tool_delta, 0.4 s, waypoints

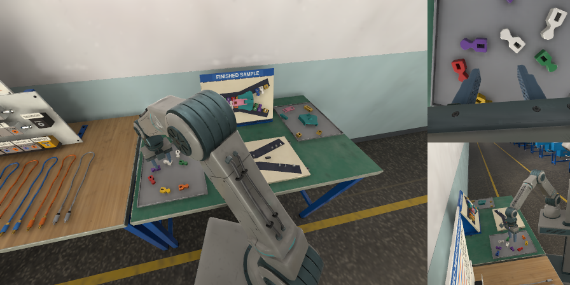R -234 596 401, 0 100 -1, 83 0 56, 53. Base. Head 12 49. Camera 668, 0 75 66, 100 0 0

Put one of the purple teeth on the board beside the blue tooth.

R525458521501501517500 B500500500
